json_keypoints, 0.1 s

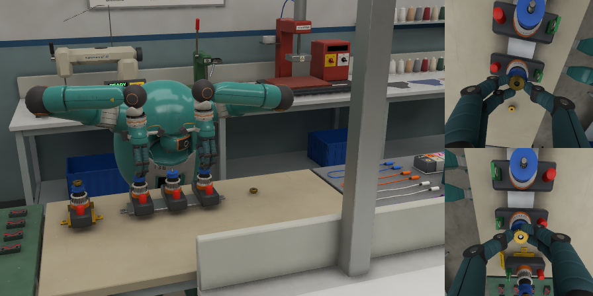R 449 -156 135, -1 0 -100, 100 8 -1, 15, tips 0 -16 145, 12 12 145, -12 20 147. L 450 55 135, 0 0 -100, -99 -13 0, 16, tips 0 16 144, 12 -22 147, -12 -12 144. Base. Camera 1866 -319 688, -90 28 -33, 30 96 -1
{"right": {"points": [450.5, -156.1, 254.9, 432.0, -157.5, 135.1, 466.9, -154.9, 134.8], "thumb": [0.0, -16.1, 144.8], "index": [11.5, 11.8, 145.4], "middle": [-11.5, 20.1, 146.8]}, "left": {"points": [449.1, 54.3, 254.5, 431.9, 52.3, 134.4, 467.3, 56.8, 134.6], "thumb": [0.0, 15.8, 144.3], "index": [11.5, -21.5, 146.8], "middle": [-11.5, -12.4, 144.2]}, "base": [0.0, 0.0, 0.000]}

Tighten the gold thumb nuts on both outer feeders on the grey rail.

{"right": {"points": [452.2, -159.9, 255.7, 441.3, -161.0, 135.7, 461.2, -159.6, 135.6], "thumb": [0.0, 13.0, 128.4], "index": [11.5, -3.2, 138.4], "middle": [-11.5, -7.9, 133.8]}, "left": {"points": [449.8, 49.4, 254.5, 431.2, 46.5, 134.4, 469.5, 52.7, 134.6], "thumb": [0.0, 17.0, 144.0], "index": [11.5, -24.6, 146.8], "middle": [-11.5, -14.4, 144.2]}, "base": [0.0, -0.1, 0.000]}
